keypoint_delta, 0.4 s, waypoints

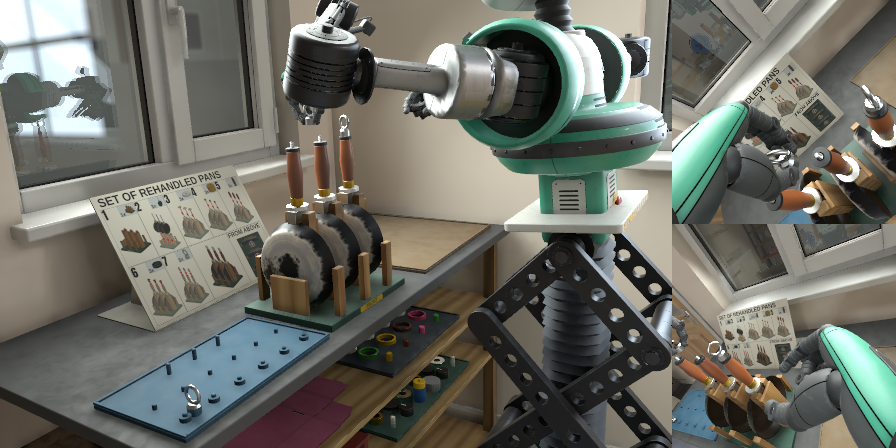R 187 107 1472, -50 47 -72, -82 0 57, 21, tips 14 22 125, 15 72 126, 6 43 74, -10 40 66, -22 39 59. L -56 93 1255, -1 100 -1, 70 0 -71, 13, tips 15 -32 124, 24 -59 125, 6 -61 125, -10 -43 56, -22 -42 51. Base. Camera 490, -1 25 97, 100 6 0

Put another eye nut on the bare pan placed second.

R500500500t500500500i500500500m500500500r500500500l500501500 L514516522491499508508499490t502478492i498509496m499512495r500500500l500500500 B500500500
